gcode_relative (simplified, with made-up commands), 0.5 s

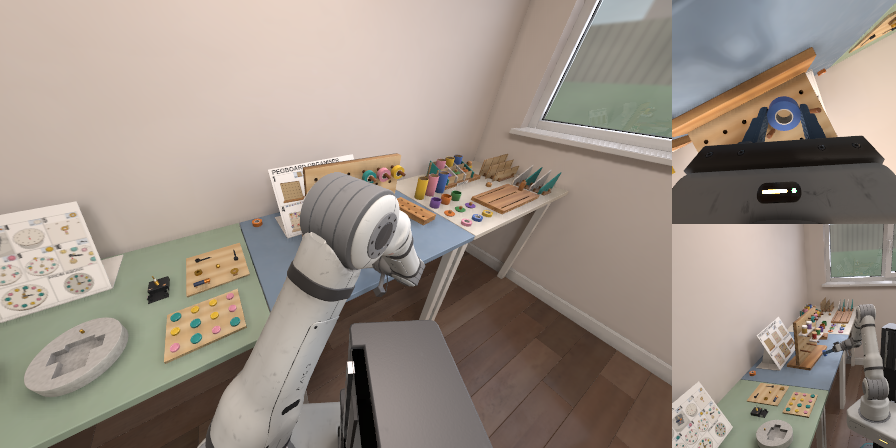R -170 -505 97, 52 -76 -40, 84 37 39, 44. Base. Head -93 35. Camera -81 62 616, -4 -82 -57, -100 5 0

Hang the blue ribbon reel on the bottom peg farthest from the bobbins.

G91 G1 X68.7 Y-8.7 Z22.3 A-15.1 B-15.3 C-10.3 S34.3
